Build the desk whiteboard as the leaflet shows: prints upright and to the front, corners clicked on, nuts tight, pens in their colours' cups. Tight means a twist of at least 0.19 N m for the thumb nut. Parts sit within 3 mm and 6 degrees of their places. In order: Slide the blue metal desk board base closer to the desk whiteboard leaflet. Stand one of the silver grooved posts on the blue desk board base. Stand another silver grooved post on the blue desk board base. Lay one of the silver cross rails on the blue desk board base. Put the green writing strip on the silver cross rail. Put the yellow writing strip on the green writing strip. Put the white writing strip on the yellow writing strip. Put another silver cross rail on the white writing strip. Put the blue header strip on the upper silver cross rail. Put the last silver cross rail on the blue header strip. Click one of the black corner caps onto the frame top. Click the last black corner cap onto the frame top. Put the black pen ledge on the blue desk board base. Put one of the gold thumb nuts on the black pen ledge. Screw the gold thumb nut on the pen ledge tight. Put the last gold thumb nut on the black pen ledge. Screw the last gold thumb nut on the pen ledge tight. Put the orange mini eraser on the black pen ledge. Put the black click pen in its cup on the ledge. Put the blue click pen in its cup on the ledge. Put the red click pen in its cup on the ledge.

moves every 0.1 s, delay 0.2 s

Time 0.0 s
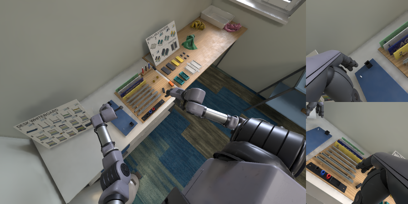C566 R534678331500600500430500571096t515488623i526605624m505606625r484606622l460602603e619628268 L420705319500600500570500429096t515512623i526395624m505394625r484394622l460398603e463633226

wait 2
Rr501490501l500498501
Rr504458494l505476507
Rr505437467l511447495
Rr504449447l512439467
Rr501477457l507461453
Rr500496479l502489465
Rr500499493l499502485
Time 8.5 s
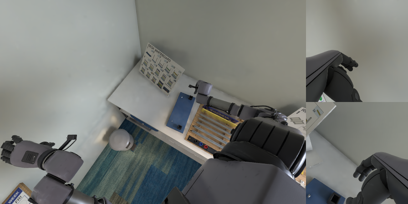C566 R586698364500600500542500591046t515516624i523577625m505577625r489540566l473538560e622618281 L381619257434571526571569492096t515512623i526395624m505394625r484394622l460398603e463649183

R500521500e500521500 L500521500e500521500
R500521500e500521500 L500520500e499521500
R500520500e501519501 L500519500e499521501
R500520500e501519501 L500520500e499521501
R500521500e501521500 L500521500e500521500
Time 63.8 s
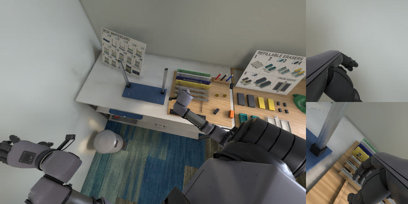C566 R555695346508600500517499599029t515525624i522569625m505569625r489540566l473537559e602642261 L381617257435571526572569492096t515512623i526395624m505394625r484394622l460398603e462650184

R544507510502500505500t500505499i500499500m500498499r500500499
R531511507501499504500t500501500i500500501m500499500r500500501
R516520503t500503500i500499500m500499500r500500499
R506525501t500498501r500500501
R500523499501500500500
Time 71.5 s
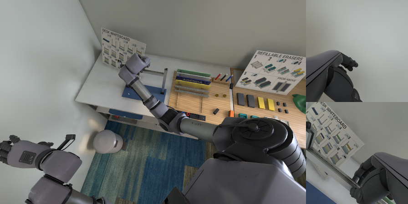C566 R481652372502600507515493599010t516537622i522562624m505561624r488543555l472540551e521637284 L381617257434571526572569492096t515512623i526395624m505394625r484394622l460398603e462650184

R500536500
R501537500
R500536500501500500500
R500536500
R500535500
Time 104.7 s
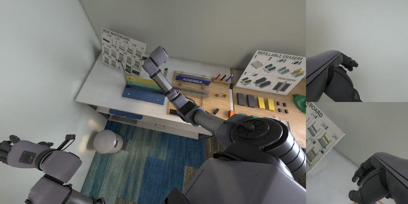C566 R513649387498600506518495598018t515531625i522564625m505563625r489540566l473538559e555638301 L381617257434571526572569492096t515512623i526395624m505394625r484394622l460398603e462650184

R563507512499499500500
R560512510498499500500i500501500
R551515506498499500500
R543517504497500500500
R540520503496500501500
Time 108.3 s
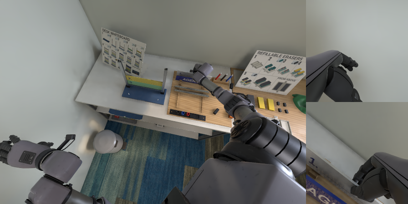C566 R586695402501600503517497598000t515541624i521555625m505555625r489540564l473538557e602626299 L381617257434571526572569492096t515512623i526395624m505394625r484394622l460398603e462650184

R470475496500501502500r500500497l500500498
R467480495r500501497l500500498
R464481494
R461479492500500501500r500501497l500501498
R457474490501499502500
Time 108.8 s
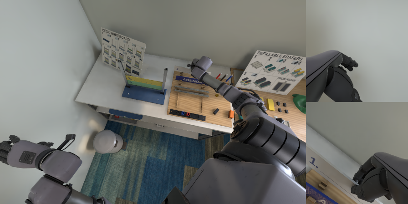C566 R573680400499600504518497598000t514541624i521556625m505555625r488541559l473538554e606622301 L381617257434571526572569492096t515512623i526395624m505394625r484394622l460398603e462650184

R453469489502499502500
R452466489503498503500r500501499l500501499
R451464489504497503500
R453462490505497503500
R452460491506498503500
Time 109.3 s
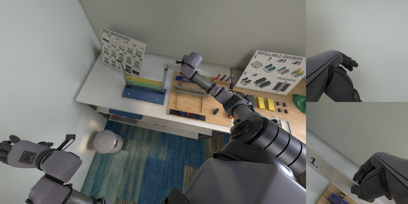C566 R552666395496600507517494598000t514541624i521556625m505555625r488542556l473539552e599627301 L381617257434571526571569492096t515512623i526395624m505394625r484394622l460398603e462650184

R454460493506498503500
R453459494506498502500
R455462496506499502500
R457466496504500501500
R460471496503500500500
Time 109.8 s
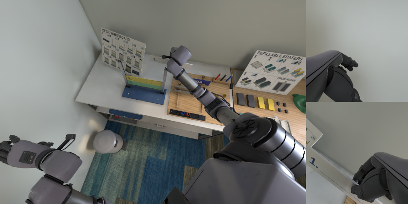C566 R526644391490598517513484598000t514541624i521556625m505555625r488542556l472539552e576636301 L381617257434571526571569492096t515512623i526395624m505394625r484394622l460398603e462650184

R464477495
R464482492498501499500
R455480487496502497500
R449481480493502495500
R449483473490502494500
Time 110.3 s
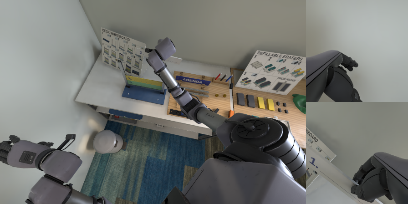C566 R503629387491598520514481597000t514541624i521556625m505555625r488542556l472539552e538635300 L381618257434571526572569492096t515512623i526395624m505394625r484394622l460398603e462650184

R459487472489503495500
R468490475491503496500
R482495485494501497500
R493498493
R499499499
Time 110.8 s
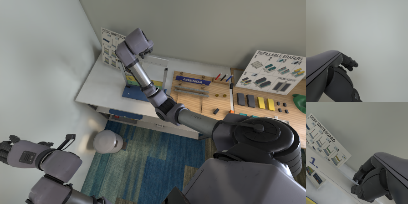C566 R483622374499600506517494598000t514541624i521556625m505555625r488542556l472539552e514626295 L381617257434571526571569492096t515512623i526395624m505394625r484394622l460398603e462650184

hold
hold
R501501500501500499500t506535480i498478489m500481488r500501500l500501499
R501503499503499498500
R500504499503499497500
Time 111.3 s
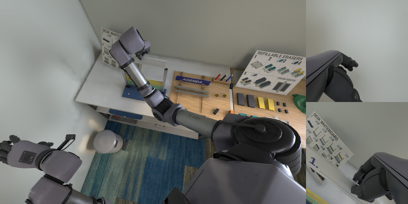C566 R481621373501600503517497598000t514541624i521556625m505555625r488542556l472539552e512625294 L381617257434571526572569492096t515512623i526395624m505394625r484394622l460398603e462650184

R500504499503499497500
R501505499503499498500
R501505499
R500505500
R500505501
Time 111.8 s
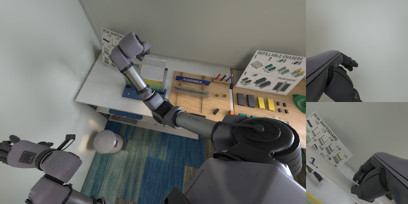C566 R482624372505600509515491598000t514541624i521555625m505555625r488543556l472540551e512627291 L381617257434571526572569492096t515512623i526395624m505394625r484394622l460398603e462650184

R499504500
R498503500
R497503501
R499503501500500501500
R501504500501500502500
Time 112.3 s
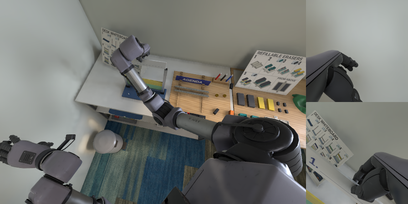C566 R481626372505599509515491598000t514541624i521555625m505555625r488543556l472540551e513628290 L381617257434571526572569492096t515512623i526395624m505394625r484394622l460398603e462650184

R501504500501500502500
R501504499
R501504500500500501500
R501504500
hold
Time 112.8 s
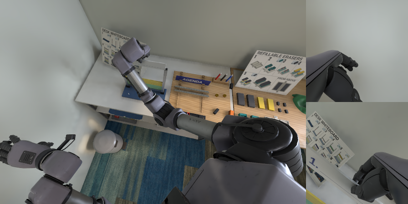C566 R481628372502600510515490598000t514541624i521555625m505555625r488543556l472540551e514630289 L381617257434571526572569492096t515512623i526395624m505394625r484394622l460398603e462650184

hold
R500502500
R500512500
R500524500
R500531500
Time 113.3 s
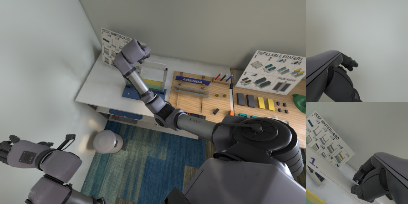C566 R481629372502600510515490598000t514541624i521555625m505555625r488543556l472540551e515630289 L381617257434571526572569492096t515512623i526395624m505394625r484394622l460398603e462650184

R500535500
R500536500500500501500
R500535500
R500534500
R500530500
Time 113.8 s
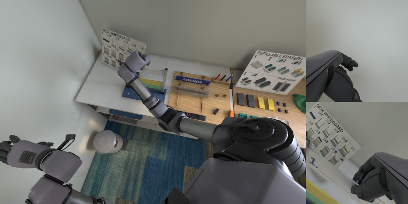C566 R481645372502600509515491598000t514541624i521555625m505555625r488543556l472540551e520636285 L381617257434571526572569492096t515512623i526395624m505394625r484394622l460398603e462650184

R500522500
R500513500
R500507500
R500506500
R500506500t507535481i498477489
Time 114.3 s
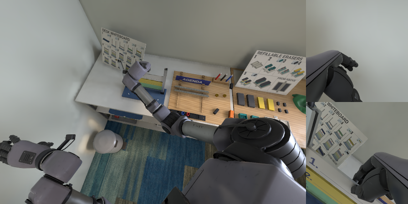C566 R481659372501600509515491598000t514541624i521555625m505555625r488543556l472540551e523639281 L381617257434571526572569492096t515512623i526395624m505394625r484394622l460398603e462650184

R500506500
hold
hold
hold
R500500500500500500500
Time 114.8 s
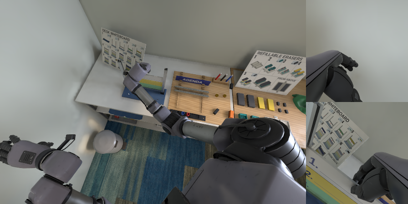C566 R481661373501600510515490598000t515541624i521555625m505554625r488543556l472540551e524639281 L381618257434571526572569492096t515512623i526395624m505394625r484394622l460398603e462650184

hold
hold
hold
R500500500
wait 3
Rt504526488i499484492m500486492
Rt501508497i500495498m500496498
Rt500499500i500501500m500501500
hold
Ri500501500m500501500
Rt500500499
Rt500498500i500503500m500503500
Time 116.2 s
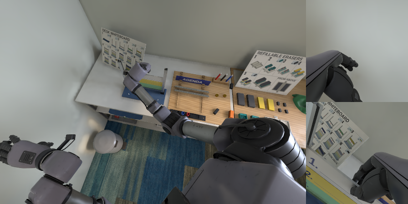C566 R481661373501600510515490598004t515538624i521557626m505557625r488543556l472540551e524639281 L381617257434571526572569492096t515512623i526395624m505394625r484394622l460398603e462650184

hold
Rt500498500
Rt500499500m500500499
R500498500t500498500i500501500m500501500r500498504l500498503
R500491500t500496500i500502500m500503500r500499505l500499504
R501483500t500497501i500501500m500502501r500499505l500499504
R506477503500501500500t501496500i500503499m500503500r500499505l500499505
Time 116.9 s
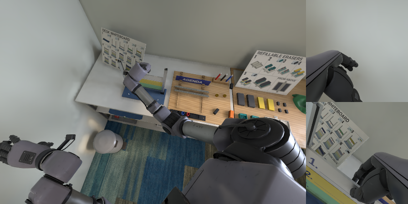C566 R481661373501600510515490598009t514536624i522560626m505559625r488543557l472540551e524639281 L381617257434571526572569492096t515512623i526395624m505394625r484394622l460398603e462650184

R513475507i500501500r500499505
R524472512501503500500t500498500i500502500m500502500r500499504l500499504
R534471515502504501500t500498500r500499502
R545469517503505502500i500501500m500501500
R552470517504505502500i500502500m500502500
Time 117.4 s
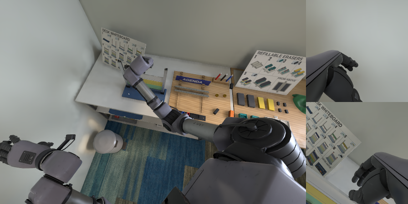C566 R489647376501599511519489598017t515531624i522563625m505563625r489541565l473538559e527638288 L381617257434571526572569492096t515512623i526395624m505394625r484394622l460398603e462650184

R557476515505505502500t500499500
R562483512505505502500t500499500
R565493508505504502500
R561500503505503501500t500499500i500501500m500501500
R551506498
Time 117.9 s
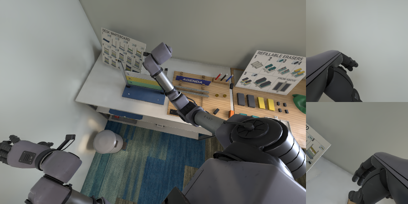C566 R518635384498598519528482594021t515529624i522565625m505565625r489540566l473538560e558639299 L381617257435571526572569492096t515512623i526395624m505394625r484394622l460398603e462650184

R542512494t500499500
R539520490499499499500t500499500
R538527485497498499500t500499500i500501500m500501500
R537537480494498499500t500499500
R535545477491498499500t500499500i500501500
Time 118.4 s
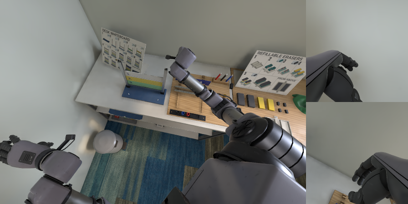C566 R543642382498598522528479594023t515528624i522566625m505566625r489540566l473538560e601628298 L381617257435571526572569492096t515512623i526395624m505394625r484394622l460398603e462650184

R532548476490498499500t500499500
R531551477490499500500t500499500i500501500m500501500
R531552480492499500500t500499500
R532554482494498500500t500499500i500501500m500501500
R531554485496496500500t500499500
